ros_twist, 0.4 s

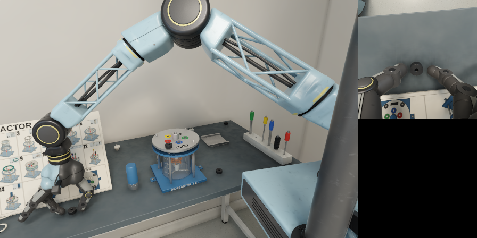R 330 736 25, 0 5 -100, -5 100 5, 36, tips 0 -31 176, 30 124 157, 0 29 178, -30 125 157. Base. Camera -278 473 535, 92 -15 -37, -18 -98 -4

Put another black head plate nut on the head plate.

twist: {linear: {x: 0.000, y: 0.000, z: -0.002}, angular: {x: -0.01, y: 0.00, z: 0.00}}
gripper: {position: 0.025}
thumb: {thumb_x: 0.000, thumb_y: 0.020, thumb_z: 0.000}
index: {index_x: 0.000, index_y: 0.000, index_z: 0.000}
middle: {middle_x: 0.000, middle_y: -0.012, middle_z: 0.001}
ring: {ring_x: 0.000, ring_y: 0.000, ring_z: 0.000}
cmd_vel: {linear: {x: 0.000, y: 0.000}, angular: {z: 0.000}}
